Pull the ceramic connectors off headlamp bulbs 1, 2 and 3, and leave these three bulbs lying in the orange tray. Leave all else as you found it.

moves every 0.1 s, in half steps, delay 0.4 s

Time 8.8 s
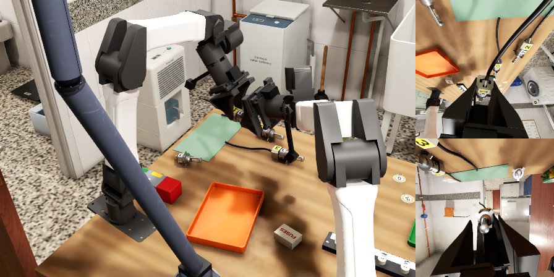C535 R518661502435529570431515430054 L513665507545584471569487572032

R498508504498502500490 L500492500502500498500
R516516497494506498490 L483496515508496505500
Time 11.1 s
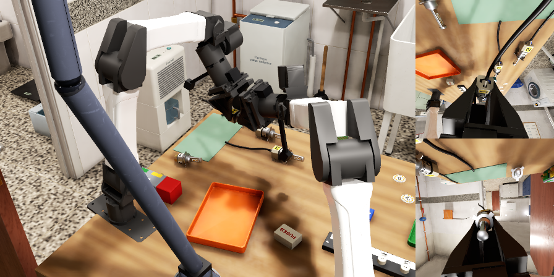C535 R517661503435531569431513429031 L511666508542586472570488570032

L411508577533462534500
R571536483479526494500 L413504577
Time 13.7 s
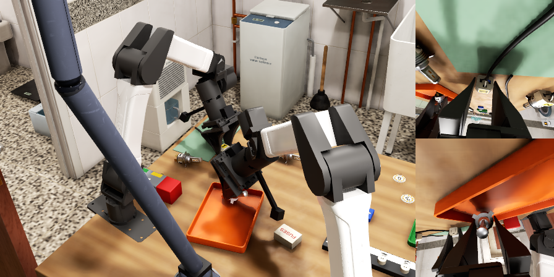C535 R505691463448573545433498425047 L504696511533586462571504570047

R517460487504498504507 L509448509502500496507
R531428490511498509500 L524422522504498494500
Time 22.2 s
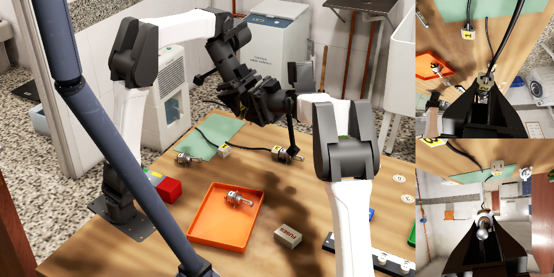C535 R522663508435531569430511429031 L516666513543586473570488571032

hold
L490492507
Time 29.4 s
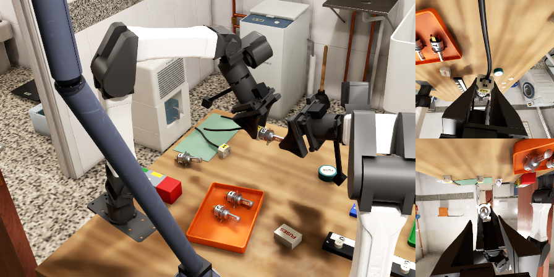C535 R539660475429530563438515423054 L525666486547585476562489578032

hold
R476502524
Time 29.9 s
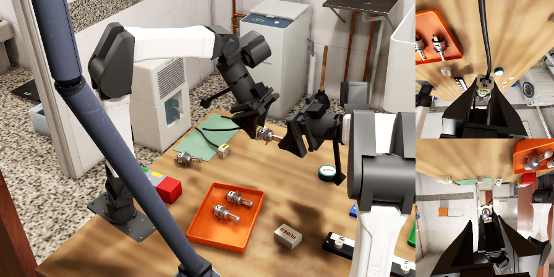C535 R539660475428530563438515423054 L525665486547585476562488578032

R455506537 L502494498
R470502528
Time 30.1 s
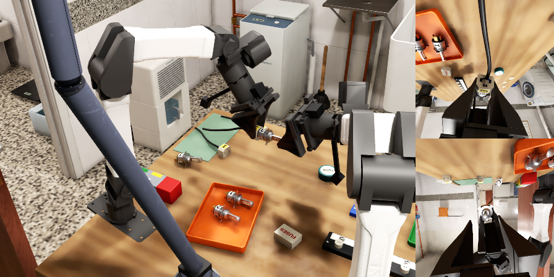C535 R537660476429530563438515423054 L525665486547585476562488578032

R483500519
hold
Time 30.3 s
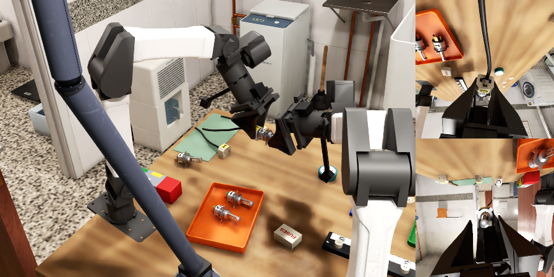C535 R532661480428530563438514423054 L525665486547585476562488578032

hold
R497498508500500500460
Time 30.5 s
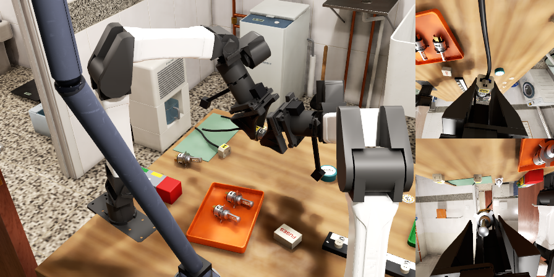C535 R528662482428530563438514423054 L525666485547585476562488578032

R497498508500500500460
R496500506500500500460
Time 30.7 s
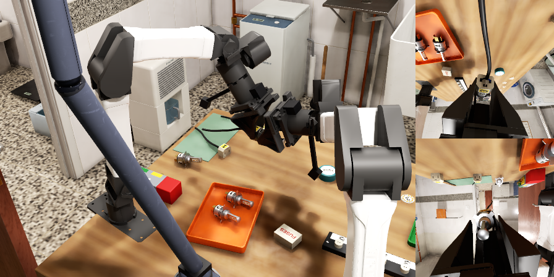C535 R527662483428529563438514423054 L525665485547585476562488578032

R496500506502502500490
R500500506500502500490 L498494500502498500500
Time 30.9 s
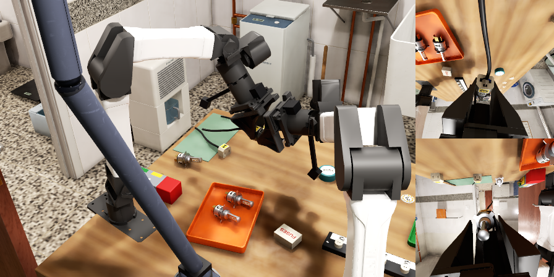C535 R527662483428529563438514423054 L525665485547585476562488578032

R518506499496506498490 L477500512507494510500
R535514491492512497500 L454510526511488519500
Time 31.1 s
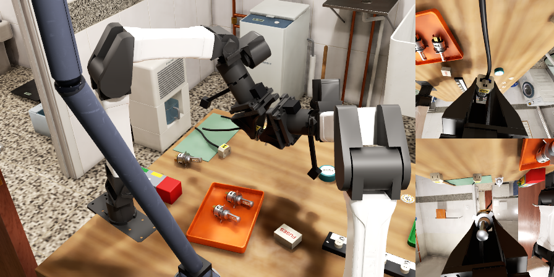C535 R527662483428530562438514422032 L525665486547585476561488578032

R545522487488518497500 L426518534514480531500
R559532482484526495500 L401526542517470541500
R567538481481532493500 L387530551522458547500
R577540486481538493500 L380532559524452548500
R580540492479530494500 L383528565524468550500
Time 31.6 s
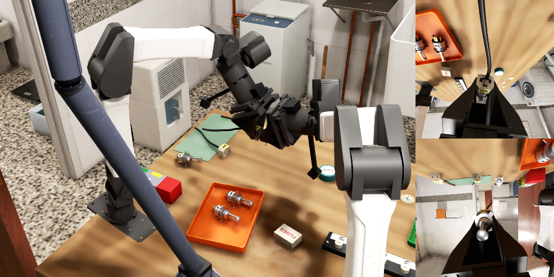C535 R528662483428530563438514423032 L524666487547585477561488578032

R580542496477518494500 L387528565522488555500
R578540496475510494500 L387526565520506557500
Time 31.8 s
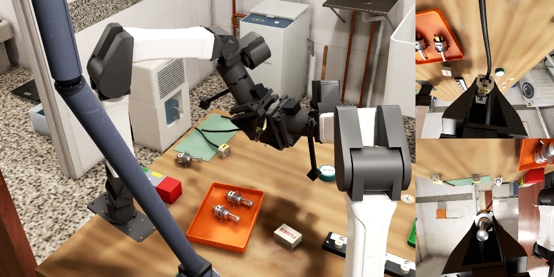C535 R528662482429530564437513424032 L523666486546586477559489580032

R578540494476506496500 L387526565520512557500
R575540490478518496500 L384528561522492553500
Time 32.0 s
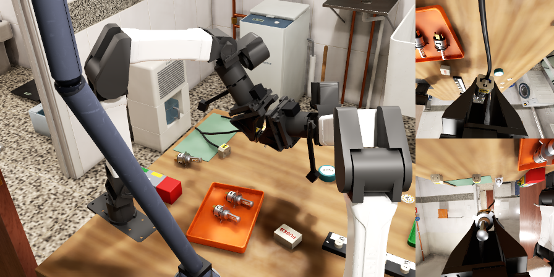C535 R528663482430530565435513425032 L523666486547586479556489582032

R571540485479530494500 L382532555524466550500
R571542483481540493500 L380534553522448549500
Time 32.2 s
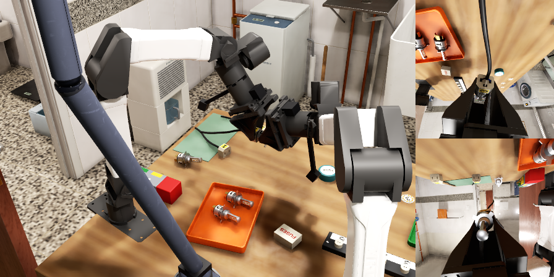C535 R528662482429530564437513424032 L523666486546586478559489580032

R571542483481542493500 L380532553522442547500
R573538487481532493500 L382526555522462549500
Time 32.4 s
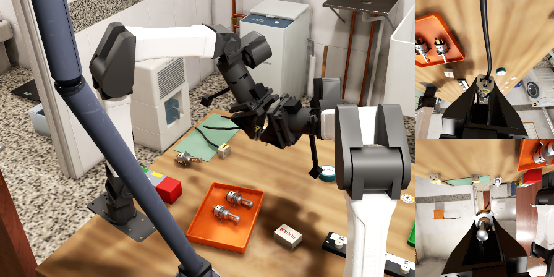C535 R529662483427531561440513421032 L523666487544587475565488575032

R576536492479518494500 L386522561522488553500
R574534494477508494500 L388520563522508555500
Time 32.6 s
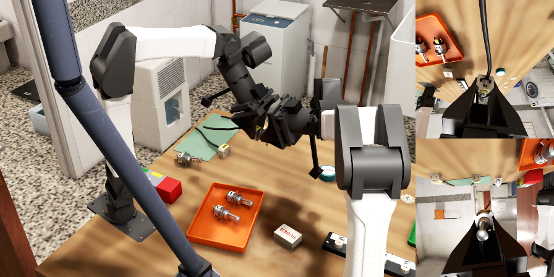C535 R529663483428531562438513422032 L523666487545586477562489578032

R574534494478506496500 L388520563522514555500
R572538491478516496500 L388526559522492553500
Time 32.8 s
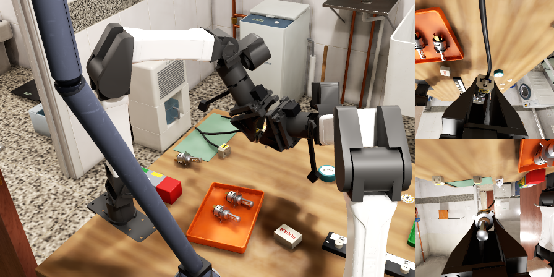C535 R529663482431530565435512425032 L523667486547586479556490583032

R569540485480528496500 L384532553522468549500
R569542483480536496500 L383534551522454549500
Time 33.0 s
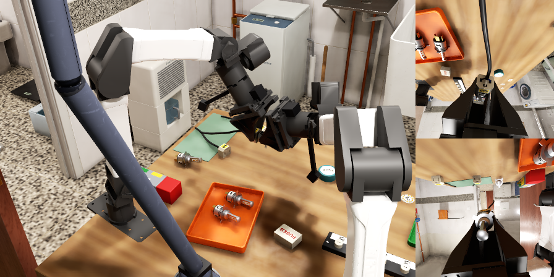C535 R529663482430531564436513424032 L523667486545586478559490580032

R569540483481538493500 L383532551522452547500
L385524549522460547500
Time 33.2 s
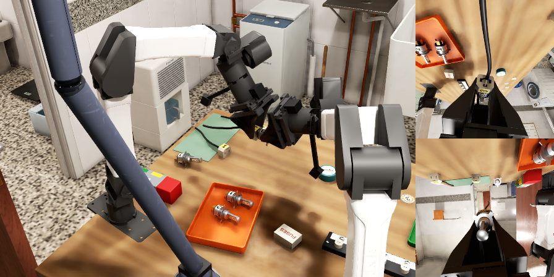C535 R529662483427531561440513421032 L523666487543587476566488574032

L427508521512478527500
R514502493496508498500 L464498505
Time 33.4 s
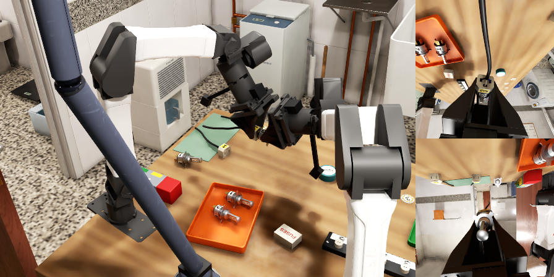C535 R529663483428531562439513422032 L523666487544587477563489577032

hold
hold
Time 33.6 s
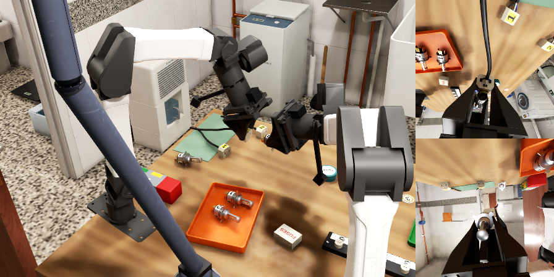C535 R534666482435535567431510428032 L515670492536593487553491585032

hold
R502492496
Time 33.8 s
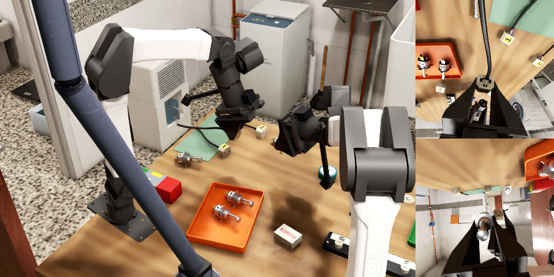C535 R537668482438537569428509431032 L511670493531595492549492587032

R499494492 L492496501500498502500
R484498479496500498500 L510502505498500498500
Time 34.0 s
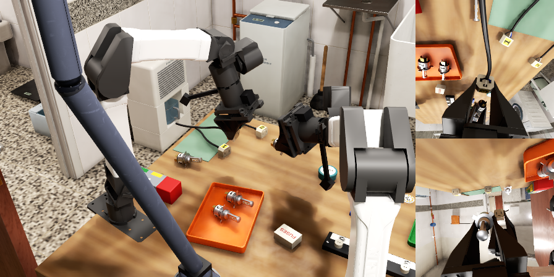C535 R537668481439538569428509431032 L510670493530595492549492587032

R463506461492500497500 L535506513496504494500
R439510438487498493500 L562512523489506491500
R422512420485496491500 L581516532487508487500
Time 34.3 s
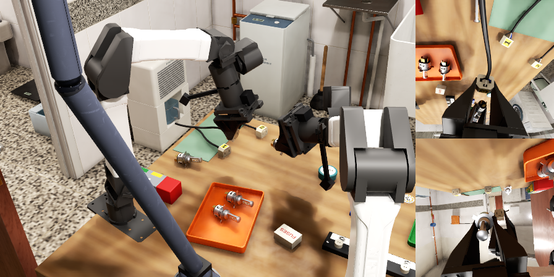C535 R537668481439538569428509431032 L510671493529595492549492587032

R415514410485496489500 L585516534485508487500
R413518404483496489500 L585518534485510489500
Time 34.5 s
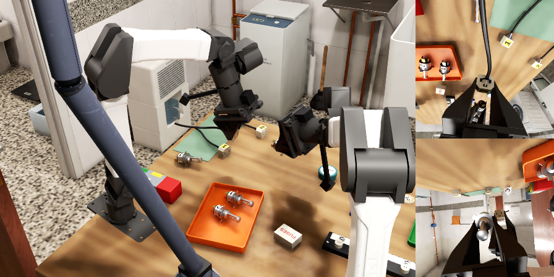C535 R537669480439539569428508431032 L510671493529595492549492587032

R415520406483498489500 L583520534483510489500
R417520408483498489500 L579528532483508489500
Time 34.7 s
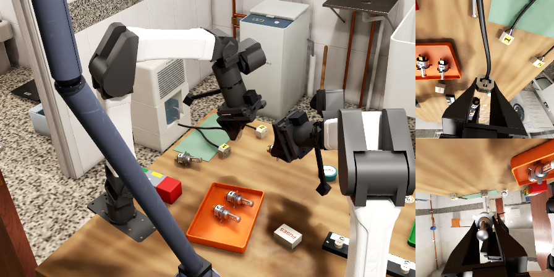C535 R532670476439542567428507431032 L514672494530595489551494586032

R417520408483498487500 L573540533485508489500
R419524408483498487500 L564556529487506491500
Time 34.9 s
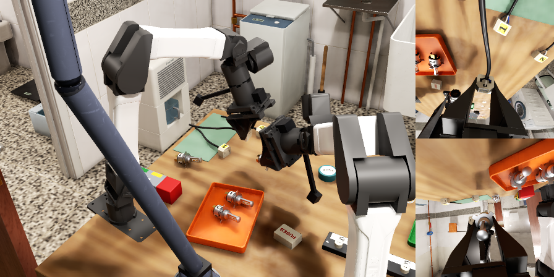C535 R525672469440547564430506429032 L520673497533593484552497585032

R421540410479498486500 L550574522489506493500
R427558415477498484500 L535588511492504497500
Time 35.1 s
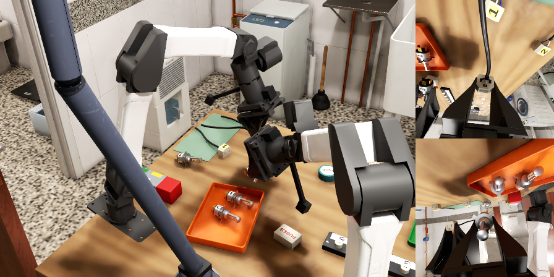C535 R517674461440553561431504428032 L528675500535591479555498584032

R445568436481498485500 L521582506
R465574461485498487500 L508572503496502498500
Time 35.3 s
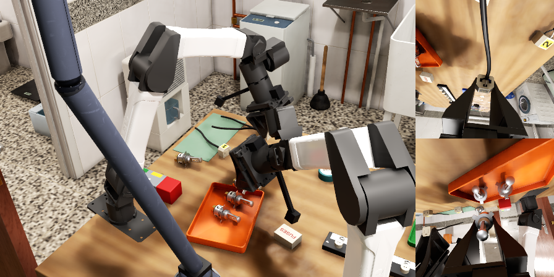C535 R510676453442558557431503427032 L534677502537589474557501583032

R482566477489498489500 L500556500
R493550488491500493516 L498542498496502500516
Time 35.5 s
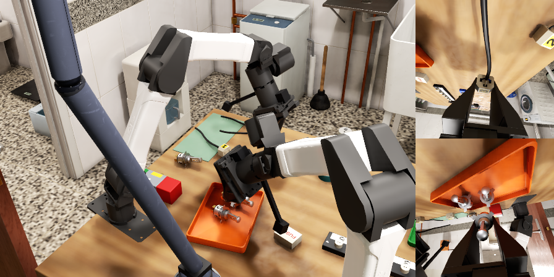C535 R503679446444564553432501427032 L538683504538587470558503582032

R498528496 L498528498
L498518498
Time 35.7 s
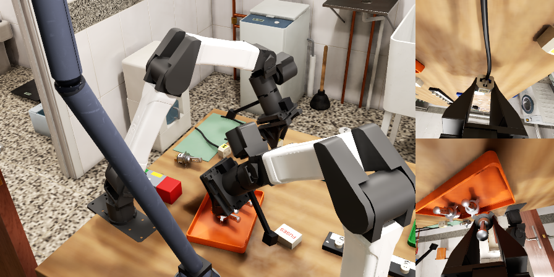C535 R497683440446569549432500426032 L540690505539587469558503581032

R500512498500500498500
R502508498 L498508498498500500500
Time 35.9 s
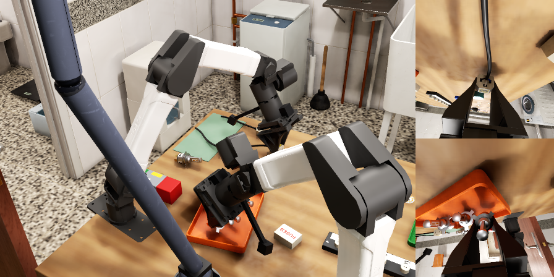C535 R496689437449573546433500426032 L541694505539587468559503581032

R508488493500500500500 L502484502500500498500
R517464485502500504507 L504454506500500496507
